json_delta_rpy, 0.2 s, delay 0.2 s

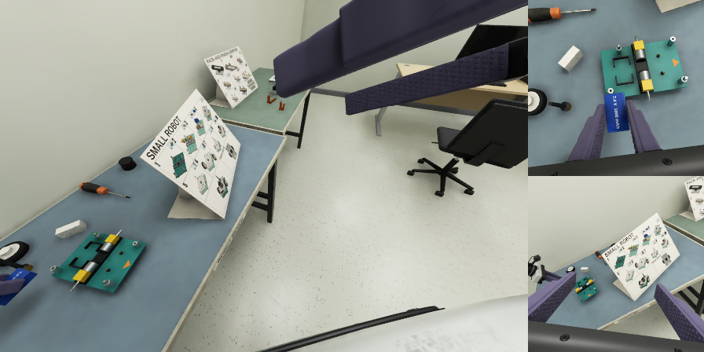R 301 -115 1308, 60 62 -50, 48 -78 -40, 128. L 346 482 961, 39 -17 -90, -40 -91 0, 33. Base. Camera 149 -16 1370, 68 -14 -72, -20 -98 0

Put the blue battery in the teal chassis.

{"left": {"position": {"x": 28.8, "y": -22.8, "z": -19.5}, "rotation": {"roll": -0.1, "pitch": -0.2, "yaw": 0.5}, "grip": 0.00}}
